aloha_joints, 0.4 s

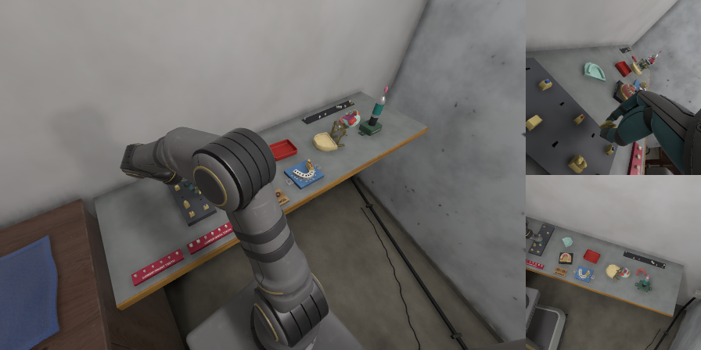R joints 3 22 18 101 -44 76 126, 465 -24 62, 0 -1 -100, -6 -100 1, 4, tips 13 27 104, 14 49 106, 6 38 53. Torso joints 457. Base. Head -39 48. Camera 1 109 608, 52 -43 -74, -63 -78 0
[0.057, 0.392, 0.313, 1.767, -0.770, 1.329, 2.196, 0.06, 0.013, 0.027, 0.104, 0.014, 0.049, 0.106, 0.006, 0.038, 0.053, 0.457, 0.000, 0.000, 0.000, -0.682, 0.830]

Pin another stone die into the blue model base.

[0.263, 0.134, 0.267, 1.796, -0.747, 1.091, 1.536, 0.00, 0.013, 0.035, 0.102, 0.015, 0.040, 0.103, 0.006, 0.038, 0.052, 0.457, 0.000, 0.000, 0.000, -0.681, 0.830]
